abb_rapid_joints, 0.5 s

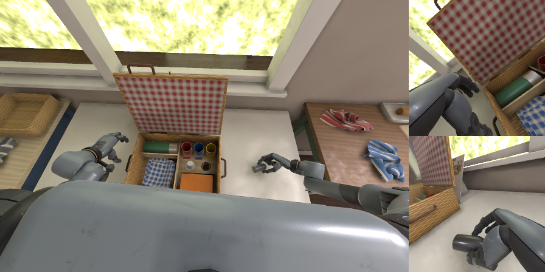R joints 20 56 -90 59 14 47 85, 365 -277 811, -31 66 -68, 92 40 -4, 18, tips 16 21 124, 25 67 125, 6 45 64, -13 42 57. L joints -51 40 1 130 17 -32 23, 323 393 980, 10 0 -99, -99 -5 -10, 76, tips 17 -1 123, 28 -92 125, 6 -93 124, -17 -93 121. Torso joints 865. Base. Head 6 63. Camera 113 6 1599, 45 5 -89, 10 -99 0
T_ROB_R: MoveAbsJ [20.4,56.0,-90.2,58.7,14.0,47.3,85.0], vmax, fine, tool0;
T_ROB_R: g_MoveTo 18.3;
T_ROB_R: Set_thumb [15.6,21.2,123.5];
T_ROB_R: Set_index [25.4,67.3,124.8];
T_ROB_R: Set_middle [5.6,44.6,64.0];
T_ROB_R: Set_ring [-13.5,42.1,57.2];
T_ROB_L: MoveAbsJ [-51.1,40.4,0.9,129.9,17.2,-32.2,22.8], vmax, fine, tool0;
T_ROB_L: g_MoveTo 75.6;
T_ROB_L: Set_thumb [16.6,-0.5,123.4];
T_ROB_L: Set_index [27.7,-92.4,124.7];
T_ROB_L: Set_middle [5.6,-93.0,124.5];
T_ROB_L: Set_ring [-16.7,-93.1,120.7];
Set_torso [864.5];
Set_base [0.0,0.0,0.0];
Set_head [5.8,62.9];

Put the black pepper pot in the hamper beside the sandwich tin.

T_ROB_R: MoveAbsJ [18.3,66.1,-85.2,78.3,12.1,32.8,82.7], vmax, fine, tool0;
T_ROB_R: g_MoveTo 3.1;
T_ROB_R: Set_thumb [19.6,34.2,120.5];
T_ROB_R: Set_index [24.5,55.4,122.0];
T_ROB_R: Set_middle [5.6,44.6,63.9];
T_ROB_R: Set_ring [-13.4,42.6,56.7];
T_ROB_L: MoveAbsJ [-51.2,40.4,1.0,129.9,17.3,-32.1,22.7], vmax, fine, tool0;
T_ROB_L: g_MoveTo 75.7;
T_ROB_L: Set_thumb [16.6,-0.8,123.5];
T_ROB_L: Set_index [28.1,-92.1,124.8];
T_ROB_L: Set_middle [5.6,-92.8,124.4];
T_ROB_L: Set_ring [-17.0,-93.7,120.7];
